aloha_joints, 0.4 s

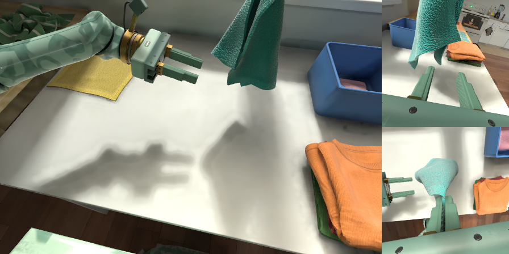R joints 150 3 -111 58 -94 128 -6, 557 -46 373, 1 -8 -100, 17 -98 8, 3. L joints 83 52 -73 102 160 -53 -61, 531 71 175, -4 -97 -23, -100 4 0, 39. Torso joints 171. Base. Head 12 57. Camera 215 14 448, 53 11 -84, 20 -98 0
[1.445, 0.901, -1.275, 1.782, 2.788, -0.930, -1.072, 0.35, 2.621, 0.059, -1.944, 1.020, -1.642, 2.242, -0.105, 0.03, 0.171, 0.000, 0.000, 0.000, 0.202, 1.001]

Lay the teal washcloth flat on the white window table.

[1.332, 0.816, -1.161, 1.745, 2.762, -0.921, -1.091, 0.35, 2.619, 0.061, -1.943, 1.023, -1.642, 2.239, -0.100, 0.03, 0.172, 0.000, 0.000, 0.000, 0.202, 1.001]
